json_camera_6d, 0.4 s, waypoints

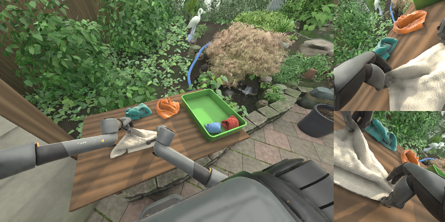R -42 176 739, -1 67 74, -19 -73 66, 50, tips 16 14 123, 27 80 125, 6 80 125, -16 80 121. L -246 123 744, 0 67 75, -12 74 -66, 2, tips 18 -41 122, 25 -60 124, 6 -60 124, -13 -53 121. Base. Camera 681, 0 -68 -73
{"right": {"position": [-0.042, 0.176, 0.739], "rotation": [-0.982, 0.135, -0.133, -0.190, -0.727, 0.660], "gripper": 0.050, "thumb": [0.016, 0.014, 0.123], "index": [0.027, 0.080, 0.125], "middle": [0.006, 0.080, 0.125], "ring": [-0.016, 0.080, 0.121]}, "left": {"position": [-0.246, 0.123, 0.744], "rotation": [0.993, 0.087, -0.076, -0.116, 0.740, -0.662], "gripper": 0.002, "thumb": [0.018, -0.041, 0.122], "index": [0.025, -0.060, 0.124], "middle": [0.006, -0.060, 0.124], "ring": [-0.013, -0.053, 0.121]}, "base": [0.000, 0.000, 0.000]}

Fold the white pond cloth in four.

{"right": {"position": [-0.041, 0.178, 0.741], "rotation": [-0.982, 0.134, -0.134, -0.189, -0.728, 0.658], "gripper": 0.043, "thumb": [0.017, 0.021, 0.123], "index": [0.027, 0.076, 0.124], "middle": [0.006, 0.078, 0.124], "ring": [-0.015, 0.075, 0.121]}, "left": {"position": [-0.246, 0.123, 0.744], "rotation": [0.993, 0.087, -0.076, -0.116, 0.740, -0.662], "gripper": 0.000, "thumb": [0.020, -0.060, 0.113], "index": [0.024, -0.045, 0.119], "middle": [0.006, -0.054, 0.122], "ring": [-0.013, -0.054, 0.121]}, "base": [0.000, 0.000, 0.000]}
